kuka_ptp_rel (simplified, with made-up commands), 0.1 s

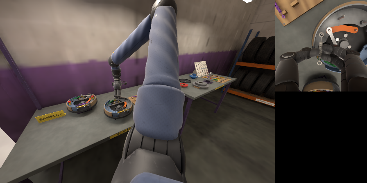R joints 2 134 -37 109 -44 31 3, 441 -806 117, 0 0 -100, -23 97 0, 4, tips 0 -16 159, 15 11 160, -15 11 160. Torso joints 598. Base. Head -76 27. Camera 75 -98 576, 22 -86 -46, -97 -24 0

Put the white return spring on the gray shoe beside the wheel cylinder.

PTP_REL {A1 -0.02, A2 -0.11, A3 -0.02, A4 0.04, A5 0.03, A6 -0.15, A7 0.03}
GRIP(0.0)
